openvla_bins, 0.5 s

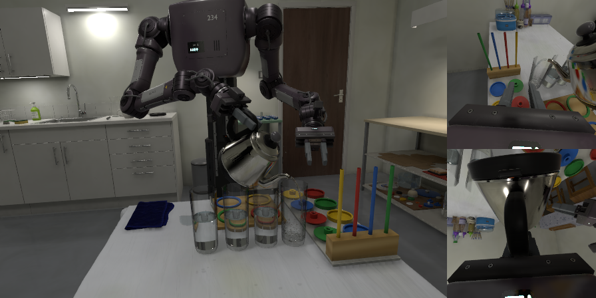R 82 -66 710, 63 64 -44, 68 -19 71, 18. L 267 32 757, -15 72 -68, -98 0 21, 30. Base. Camera 395, -4 -97 -22

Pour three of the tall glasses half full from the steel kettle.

128 127 126 130 127 130 1 128 128 128 128 128 128 70 128 128 128
